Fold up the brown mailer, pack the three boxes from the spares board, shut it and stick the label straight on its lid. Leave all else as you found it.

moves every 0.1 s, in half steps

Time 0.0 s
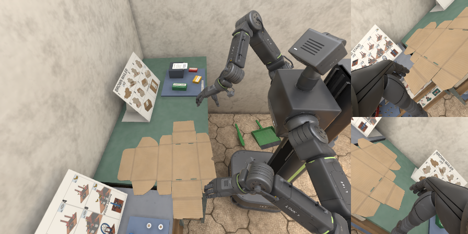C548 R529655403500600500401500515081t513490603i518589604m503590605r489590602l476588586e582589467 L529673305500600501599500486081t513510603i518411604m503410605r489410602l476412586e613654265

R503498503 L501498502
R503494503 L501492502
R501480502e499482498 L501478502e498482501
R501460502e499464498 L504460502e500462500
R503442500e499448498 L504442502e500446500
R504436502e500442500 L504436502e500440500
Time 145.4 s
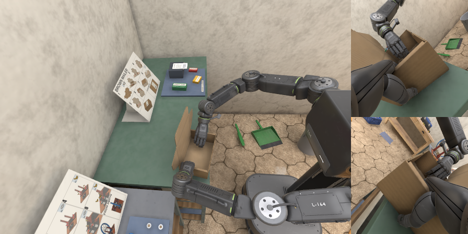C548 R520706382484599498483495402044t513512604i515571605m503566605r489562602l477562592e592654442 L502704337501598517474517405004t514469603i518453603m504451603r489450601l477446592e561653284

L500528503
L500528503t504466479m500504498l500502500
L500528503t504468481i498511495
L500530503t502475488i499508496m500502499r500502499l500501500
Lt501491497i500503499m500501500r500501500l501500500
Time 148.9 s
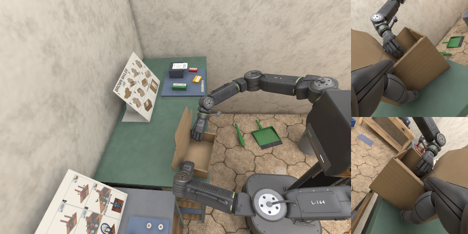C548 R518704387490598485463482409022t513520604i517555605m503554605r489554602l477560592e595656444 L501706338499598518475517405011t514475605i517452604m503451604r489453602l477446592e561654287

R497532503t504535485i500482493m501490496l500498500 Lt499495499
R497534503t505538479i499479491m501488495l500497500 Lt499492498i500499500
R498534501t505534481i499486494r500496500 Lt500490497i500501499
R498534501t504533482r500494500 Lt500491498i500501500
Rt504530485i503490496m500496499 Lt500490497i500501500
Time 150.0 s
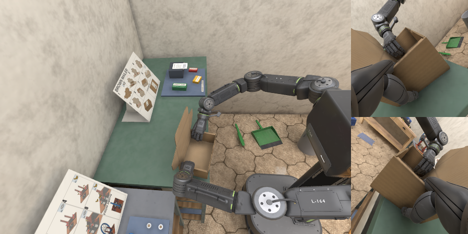C548 R518705387489598486463483409007t513528603i518546603m503548603r489548602l477556592e595657444 L502706338500599517475516404011t513475605i517452604m503451605r489453602l476446592e561654288

R497516503t500501500i500504501m500502501 L501514494t500495499i500497501m500499500
R497502505t500501500i500503501 L499498493
R497486505t500501500i500502501m500501501r500501500 L499484493t500496499m500498500r500498500
R498474507t500498501m500499501 L499470496t500498500i500502501m500502501r501500500
R499472506i500497501m500496501 L501470494i500504501m500504501r500501500
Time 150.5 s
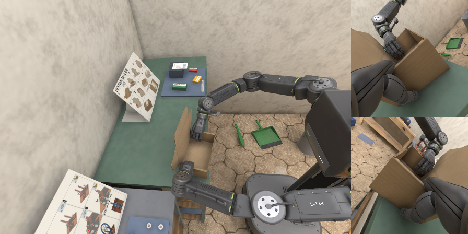C548 R517704387490598485463483409014t513525604i518551605m503551605r489548602l477556592e595657444 L501705338501599517475517405013t512474605i517449605m503449605r490452602l477446592e561654285

Rm500495500 Li500505500r500501500
Ri500495500m500494500 Li500508500m500506500
R506494501i500494500m500494500 Li500507499m500506499
Ri500494500m500499500 Lt501493498i500503499m500501499r500502499
Rt500504499i500498499m500497498 Lt501487496i500504497m500502498
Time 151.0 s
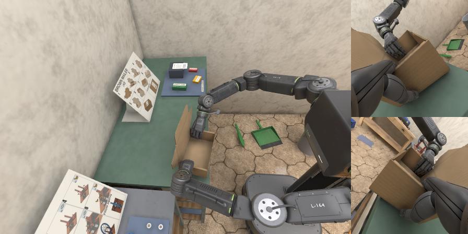C548 R517701387490598484463482409010t513523605i518546606m503546607r489549602l477556592e596656445 L501702338501598518475518405007t512474605i518455606m503454606r489452603l477446592e561653283

Rt501509498i500497498m501496497 Lt502482494i500506496m501503497r500503499l500501500
Rt501514496i499494496m501494497r501498500l500499500 L505498496i499507497
Rt501515496i499493496 Li499508497m501505498
R502500499498500501500t501515496i499492496m500493498l501498500 L503498495502496499500
R493500488498492501500m500493497r500498499 L506498482503490500500e503502463
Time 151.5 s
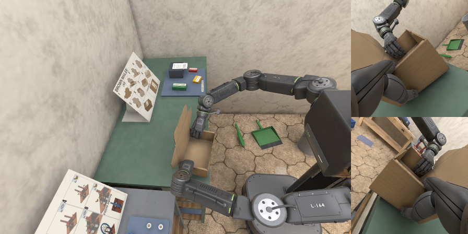C548 R517701387490598484463482409005t513527604i517544605m504546606r490548602l477556592e596656445 L501702338502598518475518405005t513472604i517455605m504454605r489452602l477446592e561653283

R482500476498486501500m500492497r500497499 L511498467503482500500r501503499l501502500
R473500465498478501500e455502449 L516498453503476500500
R469500460498476501500 L518498446503472500500
R467498460498474501500 L518498446504470499500
R468498462500476500500 L517496449504472499500
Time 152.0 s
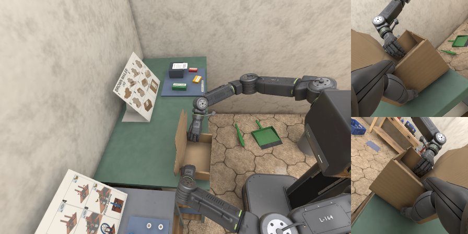C548 R513701382492598482476481405005t512527604i517544605m503545606r490547602l477555592e589656437 L503702331499598518488518402005t513472605i517455605m504454605r490453602l477447592e563654267

R477498472500482500500 L515496462
L511498475502486499500
Rt502515495i500493497l499499500 L505498488
R500500500498500501500 L503498495502496499500
hold
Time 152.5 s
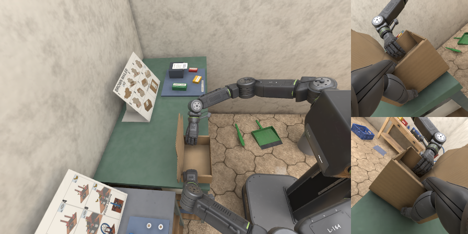C548 R509701378494598482484481403005t513527604i518544605m503545607r490548602l476555592e584656431 L505702327498598518496518402005t513472605i517455605m504454606r490453602l477447592e566654260

hold
hold
B502494500
B506484500
Ri499494498m501492496l501498500 B511472501
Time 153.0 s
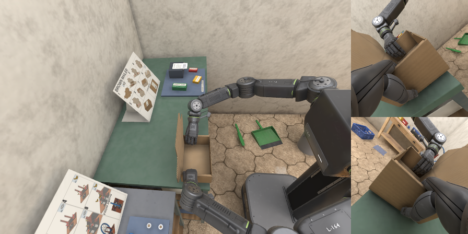C548 R509701379493598483484482403005t513527604i518544605m503545607r490548602l476555592e583656433 L504702328498598518496518402005t513472605i517455605m504454605r490453602l477447592e565654263

B515461501
B518451501
R502498506 B520444501
B522439502
Li500507498l499501500 B523436502
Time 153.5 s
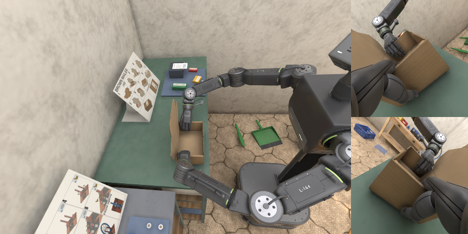C548 R502701406494598482484481403005t513527604i517544605m503545607r490548602l477554592e576656459 L497702354498598518496518402005t513472605i517455605m504454605r490453602l477447592e559654288

B524436502
B523438501
B521442501
B518449501
B516458501
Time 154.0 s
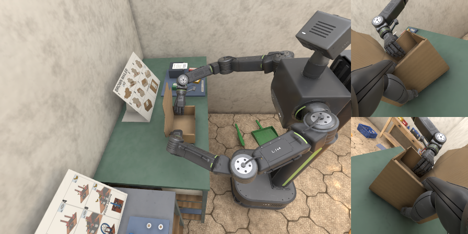C548 R493702437494598482485481403005t513527604i517544605m503545606r490548602l477554592e567656490 L489702386498598517497517402005t513472605i518455606m504454606r490453602l476447592e551654319

Li499507497l501502500 B512469501
B507480501
hold
hold
hold
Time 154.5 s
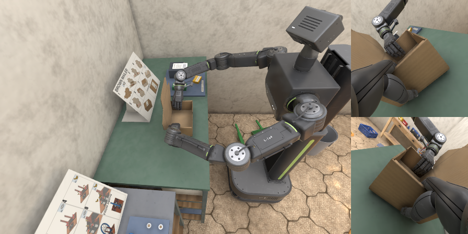C548 R491701446494598482485481403005t513527604i517544605m503545606r490548602l477554592e565656499 L487702394498598518497518402005t513472605i518455605m504454605r490453602l477448592e549654328

hold
hold
hold
hold
hold
